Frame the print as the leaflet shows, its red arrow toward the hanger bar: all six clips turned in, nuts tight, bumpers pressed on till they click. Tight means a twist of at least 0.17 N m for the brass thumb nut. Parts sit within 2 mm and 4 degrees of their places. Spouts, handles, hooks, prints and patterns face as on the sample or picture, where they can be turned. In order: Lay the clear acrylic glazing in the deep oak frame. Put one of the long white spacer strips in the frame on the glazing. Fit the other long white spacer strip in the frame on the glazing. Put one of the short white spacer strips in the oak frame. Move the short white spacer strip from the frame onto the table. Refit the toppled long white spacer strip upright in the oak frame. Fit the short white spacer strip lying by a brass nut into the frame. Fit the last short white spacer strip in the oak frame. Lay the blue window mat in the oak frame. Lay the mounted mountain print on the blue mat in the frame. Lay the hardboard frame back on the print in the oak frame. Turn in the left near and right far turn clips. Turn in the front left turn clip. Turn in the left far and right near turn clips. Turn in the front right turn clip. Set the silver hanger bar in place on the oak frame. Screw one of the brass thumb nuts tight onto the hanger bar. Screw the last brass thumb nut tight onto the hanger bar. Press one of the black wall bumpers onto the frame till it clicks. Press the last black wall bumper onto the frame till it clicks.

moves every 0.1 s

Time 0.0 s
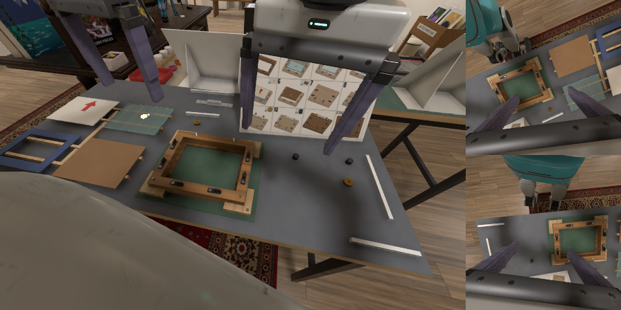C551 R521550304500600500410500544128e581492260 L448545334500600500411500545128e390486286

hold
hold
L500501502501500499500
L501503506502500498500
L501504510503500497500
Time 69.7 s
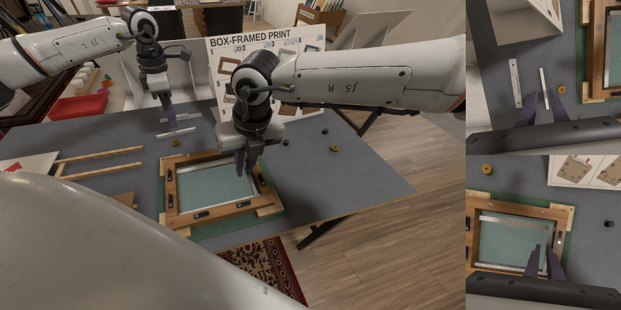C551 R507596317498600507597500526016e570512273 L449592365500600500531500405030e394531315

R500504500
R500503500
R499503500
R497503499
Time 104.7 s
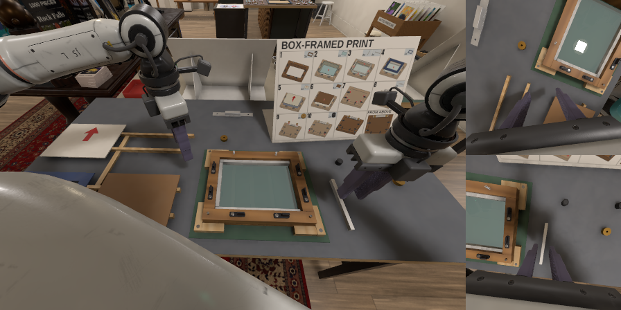C551 R568591298500600500600500496030e612506240 L466586330500600499547500412066e393531314

hold
hold
R500504500
R501509500
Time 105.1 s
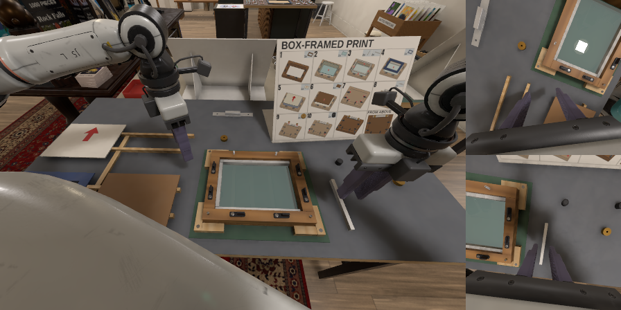C551 R568592298500600500600500496030e612507240 L466586330500600500547500411066e393531314

R501515499
R500519499500499500500
R500520500
R500518501
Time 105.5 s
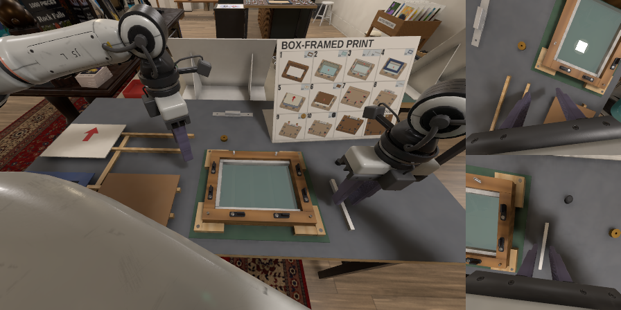C551 R569600298500600500600500497030e613510242 L466586330500600500547500412066e393531314

R500512500
R500506500
R500502500
R500501500
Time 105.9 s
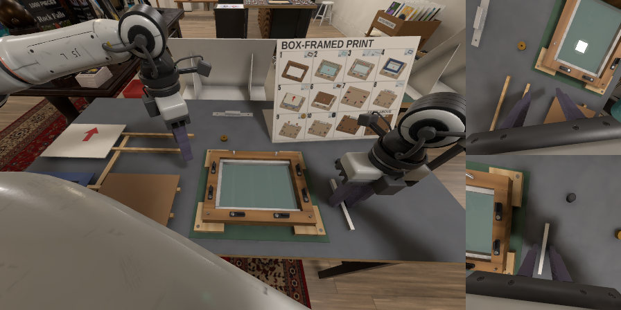C551 R569603298500600500600500497030e613512242 L466586330500600500547500412066e393531314

R500500500500500500477
hold
hold
hold
hold
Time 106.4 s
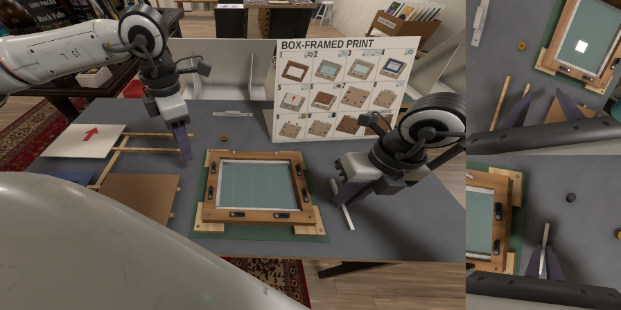C551 R569603298500600500600500497008e613512242 L466586330500600500547500412066e393531314

hold
hold
hold
R500492500
R500482500
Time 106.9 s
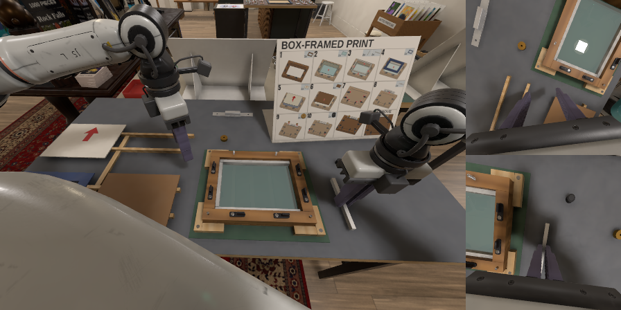C551 R568601298500600500600500497008e613511242 L466586330500600500547500412066e393531314

R500471500
R500465500e498482492
R500470500
R500479500
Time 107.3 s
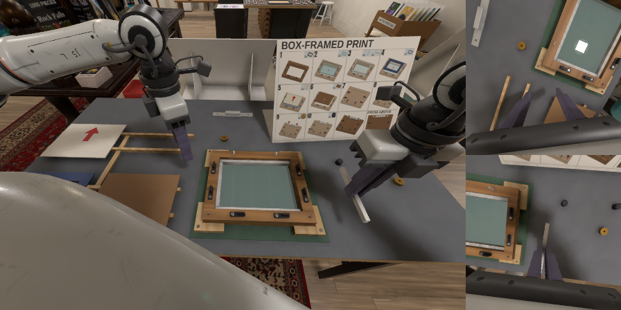C551 R568588298500600500600500497008e612505239 L466586330500600500547500412066e393531314

R500489500
hold
hold
hold
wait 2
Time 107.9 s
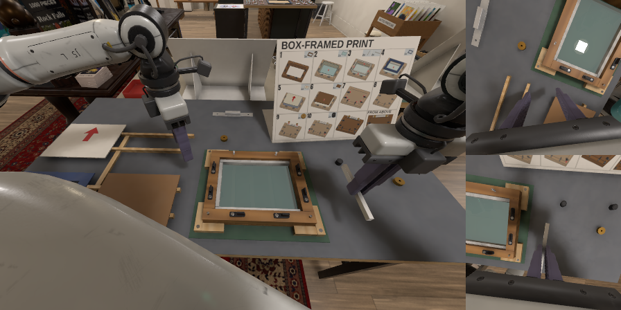C551 R568586298500600500600500497008e612504239 L466586330500600500547500412066e393531314

B500500507
B500500521
B500500536
R499500501 B500500548
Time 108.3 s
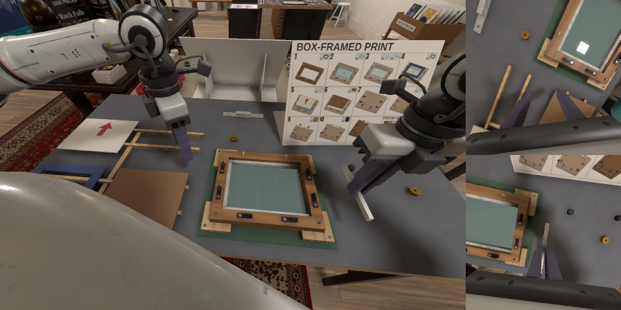C551 R568586298500600500600500497008e613504236 L466586330500600500547500412066e395531316

L499500500 B500500557
L499500500 B500500565
L499500500 B500500570
B500500571
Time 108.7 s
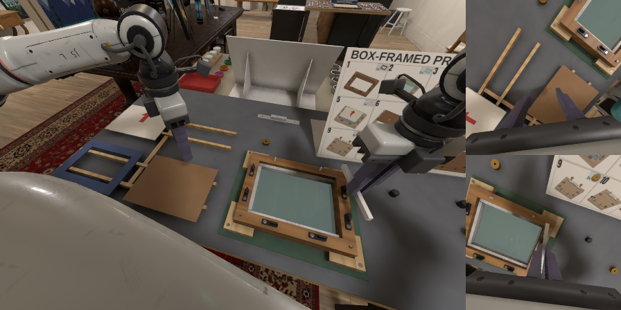C551 R568586298500600500600500497008e613504235 L466586330500600500547500412066e396531317

B500500569
R500500500 B500500564
B500500556
B500500546
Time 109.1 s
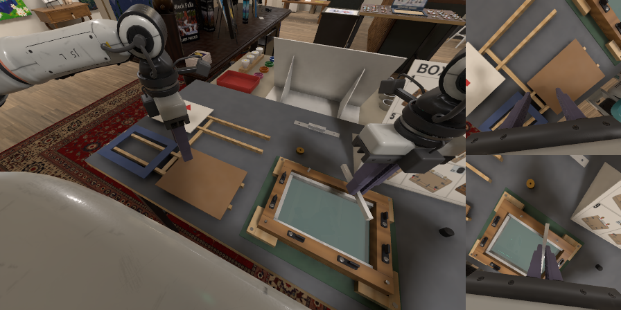C551 R568586298501600499600499497008e612504237 L466586330500600500547500412066e395531316

B500500533
L501500500 B500500519
R501500499
L501500500
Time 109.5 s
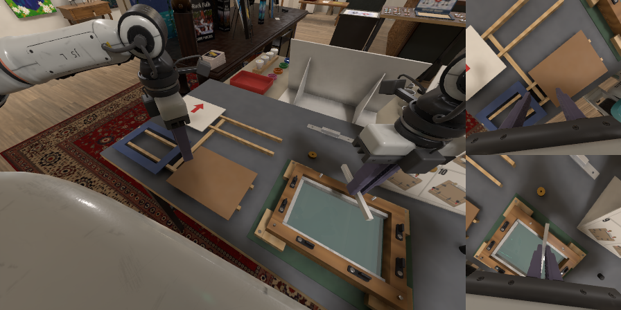C551 R568586298501600500600499497008e612504239 L466586330500600500547500411066e393531314

hold
hold
hold
R502500489500504500500 L492500505500508500500
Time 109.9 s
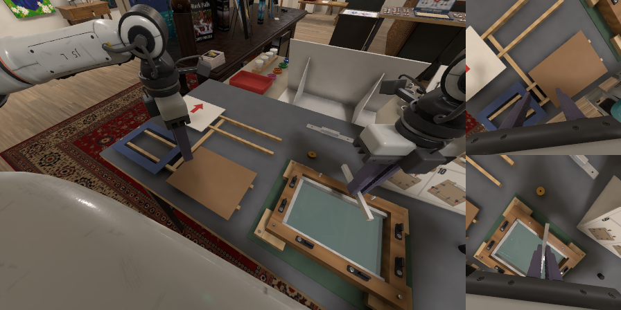C551 R569586297500600500600500496008e612504239 L465586330500600500545500411066e393531314

R505500477500508500500 L481500511500518500500
R508500463500513500500 L468500518500529500500
R510501455500516500500 L458500524500539500500
R509505462500513500500 L454500527500543500500
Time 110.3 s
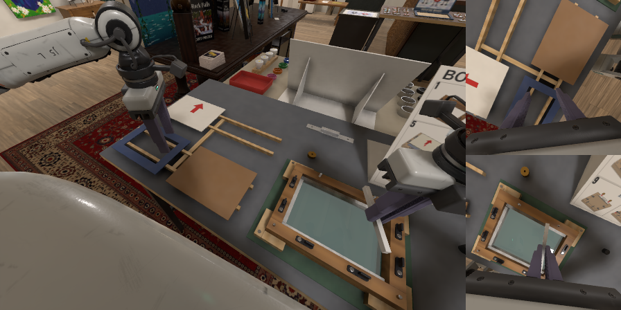C551 R572587281500600501597500477008e618504226 L450586339500600500498500400066e385532307

R506508476500509500500 L455500527501543500500
R503508489499505500500 L461503523501537500500
R501507496 L469506518500530500500
L482509511500518501500
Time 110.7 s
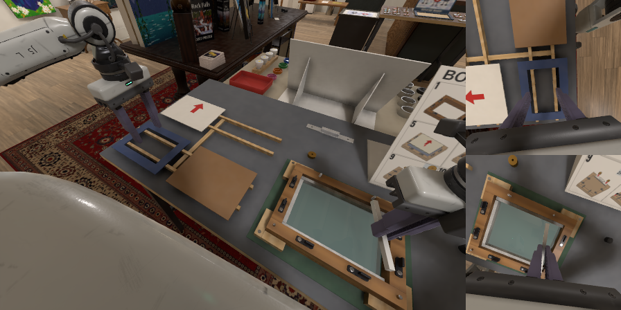C551 R573590276500600500596500470008e621506220 L434588349501600500450500414066e379533299

R500502500 L493511505501507501500
L499510501
L500507500
L500503500500500500500
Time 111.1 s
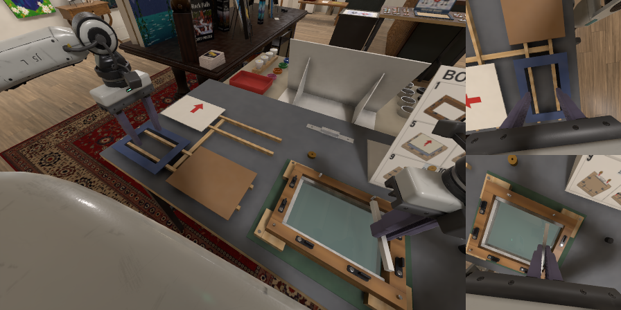C551 R573590276500600500596500471008e621506221 L434592349500600500447500415066e379533298

hold
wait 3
R500502500
R500505501
R499510501
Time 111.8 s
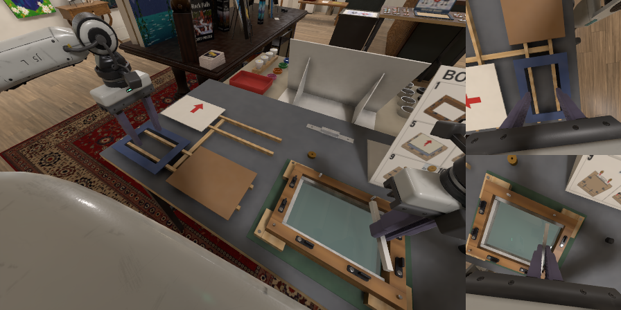C551 R573591276500600500596500471008e621507221 L434591349500600500447500415066e379533298

R499514500e500502504
R500516499
R501514500500503500500
R503511498500508500500
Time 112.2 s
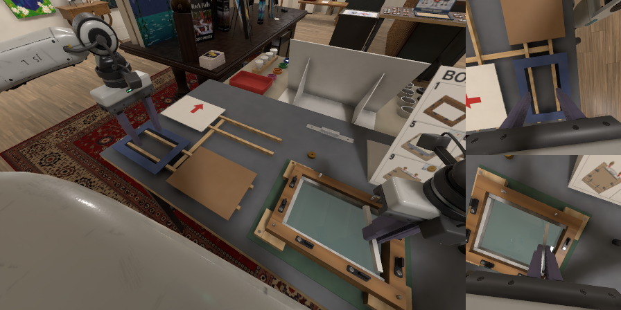C551 R573598276500600500595500469008e621509223 L434592349500600500447500415066e379533298

R505507497501512500500
R505504497500514500500
R505503497500514500500
R504502498500509500500
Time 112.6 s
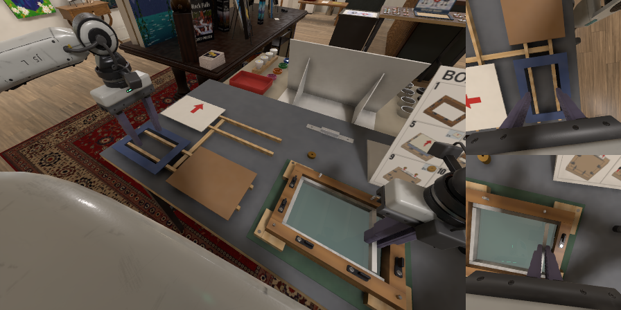C551 R575600275500600500587500451008e622510221 L434592349500600500447500415066e379533298

R502502499500504500508
hold
hold
hold
